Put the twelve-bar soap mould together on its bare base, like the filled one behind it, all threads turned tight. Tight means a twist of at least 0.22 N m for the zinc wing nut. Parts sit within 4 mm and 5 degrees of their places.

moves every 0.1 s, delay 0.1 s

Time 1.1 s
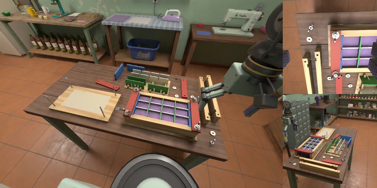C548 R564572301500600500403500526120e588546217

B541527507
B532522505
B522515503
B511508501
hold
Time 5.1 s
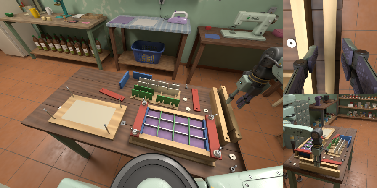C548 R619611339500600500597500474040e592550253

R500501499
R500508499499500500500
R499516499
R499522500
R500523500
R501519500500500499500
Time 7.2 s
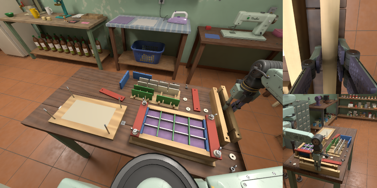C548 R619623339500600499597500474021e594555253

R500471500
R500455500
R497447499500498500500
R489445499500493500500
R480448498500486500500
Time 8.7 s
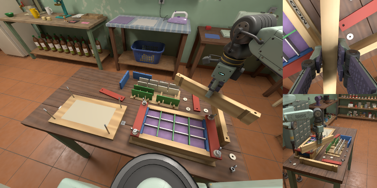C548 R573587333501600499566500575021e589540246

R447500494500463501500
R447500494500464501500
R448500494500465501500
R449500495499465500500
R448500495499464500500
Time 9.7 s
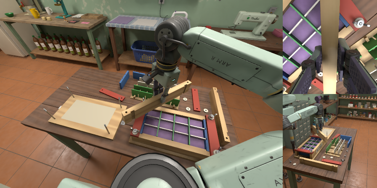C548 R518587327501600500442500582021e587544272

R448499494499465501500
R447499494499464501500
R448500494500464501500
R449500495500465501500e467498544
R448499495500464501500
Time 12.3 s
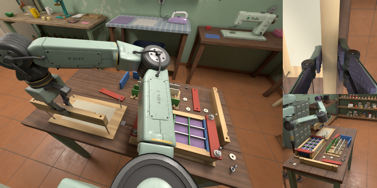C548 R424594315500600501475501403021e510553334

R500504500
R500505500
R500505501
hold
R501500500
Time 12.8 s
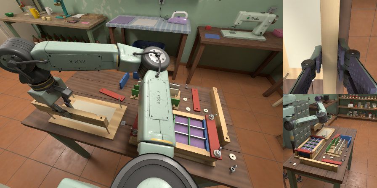C548 R424597315500600501475501403021e510554334

hold
hold
R500511500
R500523500
R500530499
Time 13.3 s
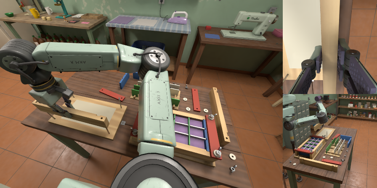C548 R424598315500600501475501403021e511555335

R500533499500501500500
R500530500
R500526500
R500519499
R500512499
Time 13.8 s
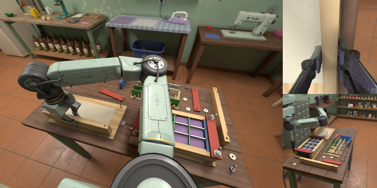C548 R424614315500600501474501403021e511563336

hold
R500501500
hold
hold
R500500500500500499514
hold
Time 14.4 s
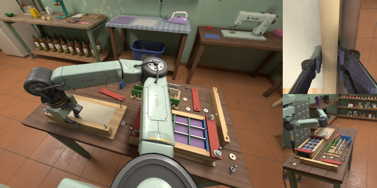C548 R424618315500600501475501403021e512564336

hold
hold
hold
hold
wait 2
R502488500
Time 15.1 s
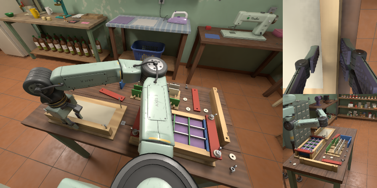C548 R424618315501600501475501403036e511564336

R506475501500502500500
R517465502500505500500
R528462503500507500500
R540468504500510500500
R547475505499512500500
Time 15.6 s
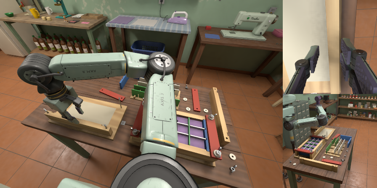C548 R431605316500600501469501405036e518558335

R553483505499513500500
R554490505500513500500e557488476
R555495506500514499500e559482468
R555497506500514499500e557490466
R556499506499514499500e553504467
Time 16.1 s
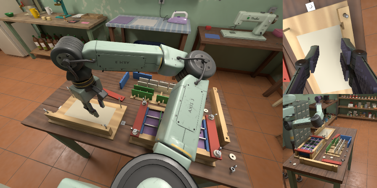C548 R458596319500600501448501415036e546552324

R556500506499514500503e550511465
R556500506500514500500e550501455
R556500506500514499500e546494449
R555500505500514499500e539498450
R553500505499514499500
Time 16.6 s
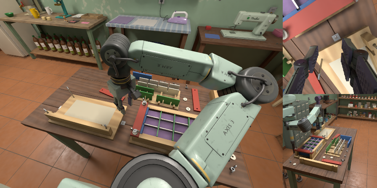C548 R487596322500600501428501431039e574553302

R554500506499514499500e530502450
R556500506500514499500e525495445
R556500505500514499500e521499448
R555500506500514500500e517509456
R554500507500514500500e513507459
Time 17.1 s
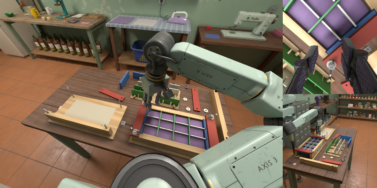C548 R516596325500600500413500451039e589555276

R553500506500513499500e508493457
R555499506500514499500e504490460
R554499506500514499500e503497468
R555500506500514499500
R554500506500513499500
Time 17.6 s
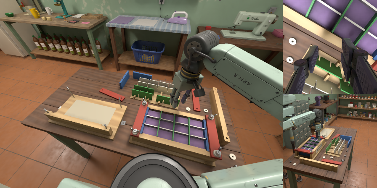C548 R545595328500600500403500475039e594555255

R554500506501513499500
R555501506500514499500
R555502506500514500500
R554504506500514500500
R555507506500514499500
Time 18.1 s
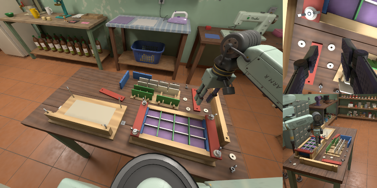C548 R574596331499600500400499500039e595558247

R552511506500513499500
R548519507501512499500
R544526506501511499500
R529528505500508499500
R514525503
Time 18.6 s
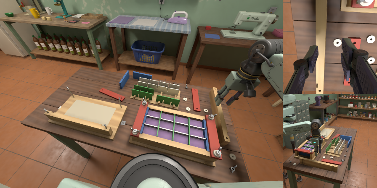C548 R601604334499600500403499523039e595562246

R503515502
R500505501
hold
hold
R499508502
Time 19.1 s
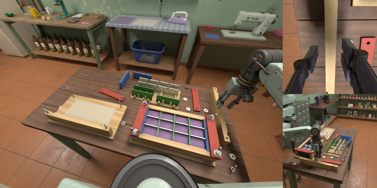C548 R604610335500600500403500526039e596565246

R499517502500501499500
R499523501
R499523500
R499520500
R500514500
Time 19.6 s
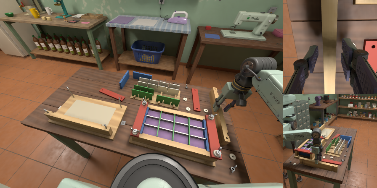C548 R604619335501600500404501527039e596569246

R500508500
hold
hold
R500499500501500500473
hold
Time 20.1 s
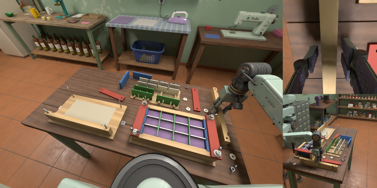C548 R604623335501600500404501527039e596571246

hold
hold
hold
hold
hold
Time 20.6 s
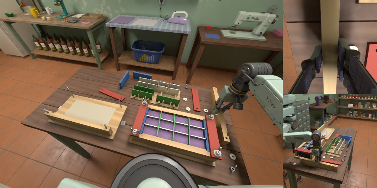C548 R604623335501600501404501527022e596571245

hold
hold
hold
R500487500
R500472500
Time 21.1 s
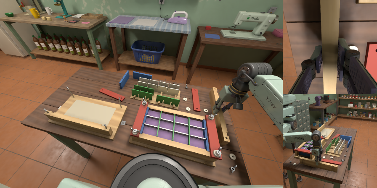C548 R604623335501600501404501527021e596571245

R500456500
R499447500
R494443501500502500500
R486446502500504500500
R473453503500507500500
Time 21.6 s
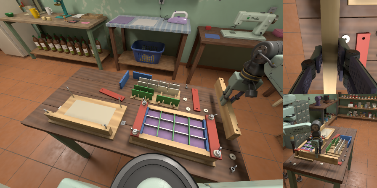C548 R603601335501600501404500528021e595560247

R461463504500509500500
R452476505499512500500
R447487507499514501500
R444495507500515501500e495485510
R442499507500515501500e494485511
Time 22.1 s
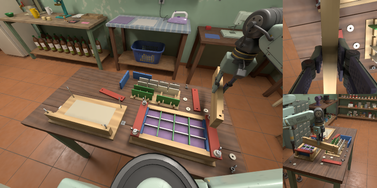C548 R583584337501600500411501545021e592549252

R443500506500514501500e493485514
R444500507500514501500e492485517
R443500507500515501500
R443500506500515501500
R443500506500514501500e493496530
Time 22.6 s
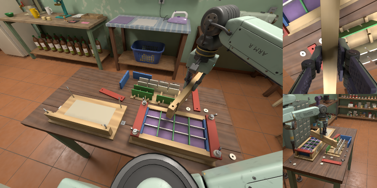C548 R552584341501600500426501568021e588540260

R443500507500515501500e492500535
R443501508500515501500e490504540
R444500507500515500500e486501540
R444499506500514500500e484503542
R444499506501514501500e480500541
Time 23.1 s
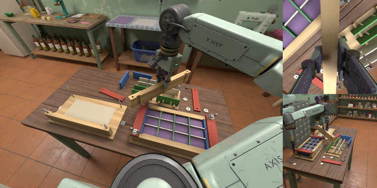C548 R522584344501600499448501585021e582538278

R445500507501514501500e477503543
R445500507500515501500e473498540
R443500507500515501500e468499541
R443499506500515500500e465500540
R444499506500514500500e463505540
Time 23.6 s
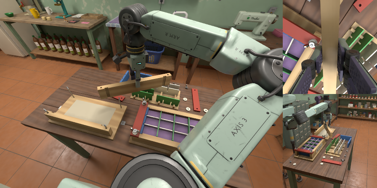C548 R493584347501600499472501596021e568538300

R443499507500515501500e460505538
R445501507500515501500e459499530
R445501506501514501500e456501528
R445502506501514500500e454506528
R443505506500515500500e451505525
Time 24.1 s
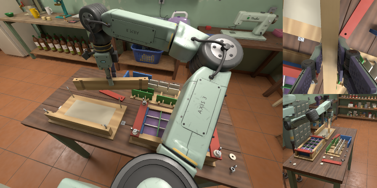C548 R463584350501600499499501600021e546539319

R445509507500515500500
R449512506501513501500
R462516505501510501500
R478518503501506501500
R492512502
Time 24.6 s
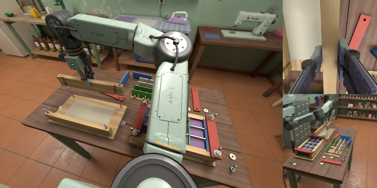C548 R436590353501600499523501597021e522541328

hold
R501499501
hold
hold
R501499499500500499500
R501499499500501498500
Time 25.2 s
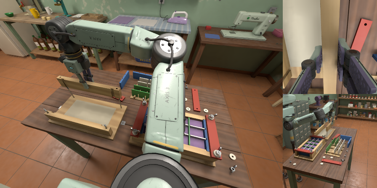C548 R434593353500600500525500597021e520542329

R501501499
R500504500
R500505500
R500504500
R500504500
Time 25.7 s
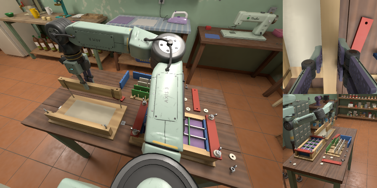C548 R434595353502600500526500597021e520542329

R500505500
hold
hold
hold
hold
hold
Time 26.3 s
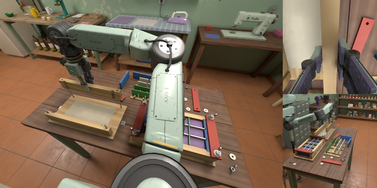C548 R434597353502600500526500597021e520543330

R500511500
R501523500
R501531500
R500531501
R500531500
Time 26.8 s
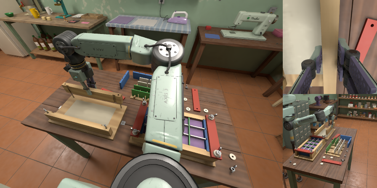C548 R434607353502600500525500597021e521546331

R500527501
R500519500
R501511501
R501505501501500500500
hold
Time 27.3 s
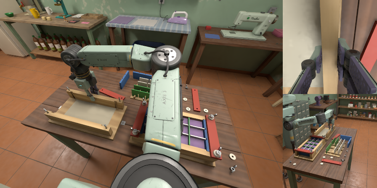C548 R434617353502600499525500597021e521552333

R500500501
hold
R500500501500500500514
hold
hold
hold
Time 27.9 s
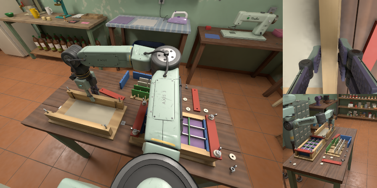C548 R434618354502600499525500597031e521552333

hold
hold
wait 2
R500488500
R502475502
R510465508
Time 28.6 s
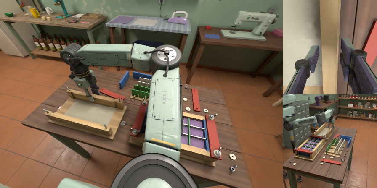C548 R434614354502600500525500597036e521552332

R521465516500501500500
R531474526
R538488532500501500500
R541498535500502500500
R542500535500502500497
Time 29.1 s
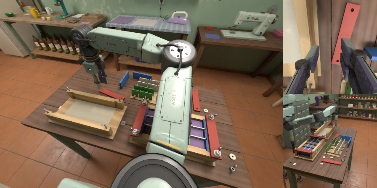C548 R449602366501600500527500596036e529546329

R541500534
R541500535501501500500
R541501535
R541501535500502500500
R542501535
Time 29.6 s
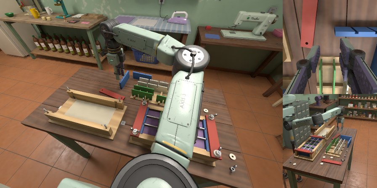C548 R470602384501600500529500596033e538549327

R541501534501501500500
R542503535501501500500
R541506535501502500497
R539510534
R536513531500501500500
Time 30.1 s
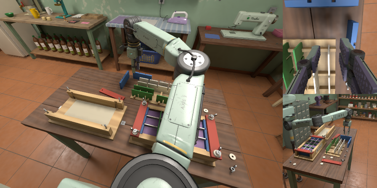C548 R492604403500600500532500595030e541553327

R527517523
R515518513501501499500
R505512506
hold
hold
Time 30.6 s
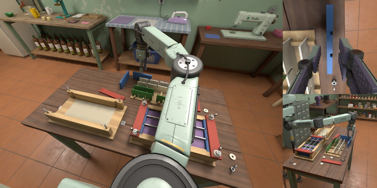C548 R502611411501600500533500594030e539558329

hold
R500507500
R500515499
R500522499
R499522500
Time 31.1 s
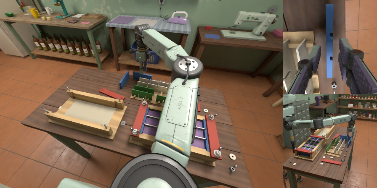C548 R502615411501600500533500594030e539560329

R499519500
R500513500
R501506500
R500502500
hold
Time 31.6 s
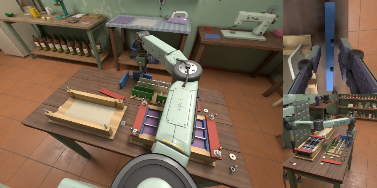C548 R502622411501600500533500594030e540563330

R500500500500500501470
R500500500
hold
hold
hold
hold
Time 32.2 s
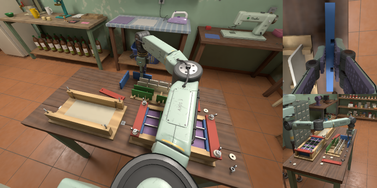C548 R502622411500600500533500594012e541564329

hold
hold
hold
hold
R500487500
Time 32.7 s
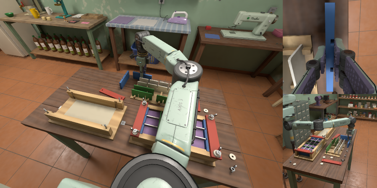C548 R502622411500600500533500594011e541564329

R498473499
R492459495500503500500
R485453491500506500500
R474456484500510499500
R465468477500514500500
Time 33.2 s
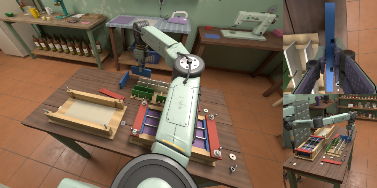C548 R499607409500600500537500593011e539556329

R457481473500517500500
R455490471499518500500
R453497470499518501500
R452499469499519501500
R452500470500520501500
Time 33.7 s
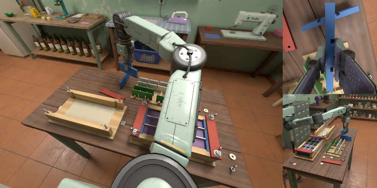C548 R477597395500600501563499578011e536548327

R452500470500520501500
R453500470499519500500
R453500470499519500500
R453500470500519501500
R453500470500519501500e476504507
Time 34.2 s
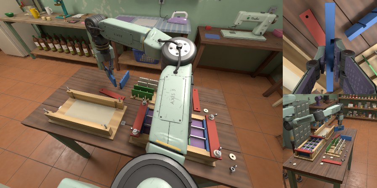C548 R452597379501600500586499551011e527544329

R454500471500519501500e473507508
R453501470499519500500
R453500470500519500500
R452499470500519501500
R453500470500519501500e465506503
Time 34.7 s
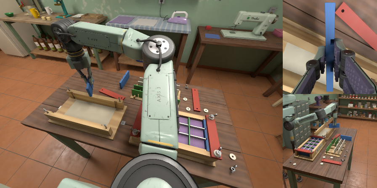C548 R427597363500600500598500519011e512543331

R453501470499520501500e462509503
R452504470499520500500e461505499
R455504472500518500500e462500495
R464505476501514501500
R476506484500510501500
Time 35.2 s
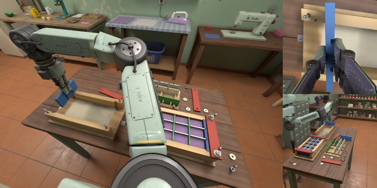C548 R403599347500600500599500484011e491545330

R489504493500505501500
R496502498
R500500500500500500500
hold
hold
